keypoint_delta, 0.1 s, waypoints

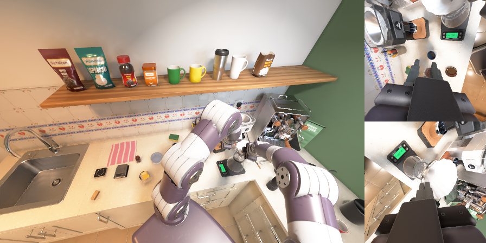R 402 667 435, 16 88 45, 29 -48 83, 3. L 250 628 483, 3 89 45, -5 45 -89, 30. Base. Head 48 42. Camera 945, 0 67 74, 100 0 0

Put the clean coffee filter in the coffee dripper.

R499504500504498503502503496 L500500500500500499500500499 B500501501 E498500
